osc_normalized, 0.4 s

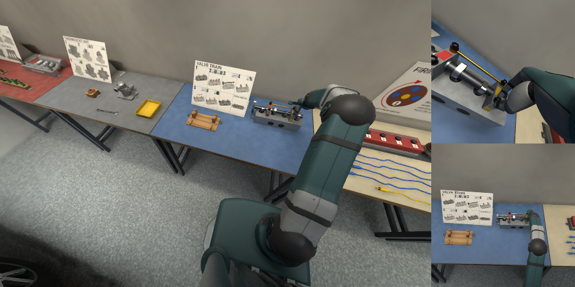R 754 -115 137, 2 0 -100, 98 -19 3, 2, tips 14 34 125, 17 57 125, 7 45 70. Base. Camera 7 191 780, 52 14 -84, 26 -97 0

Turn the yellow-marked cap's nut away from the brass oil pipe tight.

[0.000, 0.000, 0.000, 0.000, 0.000, 0.000, 0.82, -0.027, -0.108, 0.019, -0.010, 0.107, 0.021, 0.000, 0.000, 0.000, 0.000, 0.000, 0.000]
